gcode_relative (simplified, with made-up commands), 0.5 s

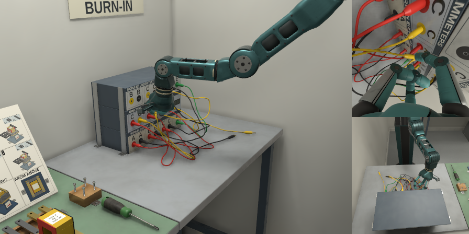R 672 71 995, 57 -46 -68, 45 -52 73, 29, tips 0 30 106, 17 10 152, -17 10 153. Base. Camera -133 1079 1441, 55 -77 -34, -82 -58 -1

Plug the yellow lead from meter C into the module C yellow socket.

G91 G1 X1.7 Y-1.6 Z-18.8 A0.4 B0.5 C-0.6 S29.3
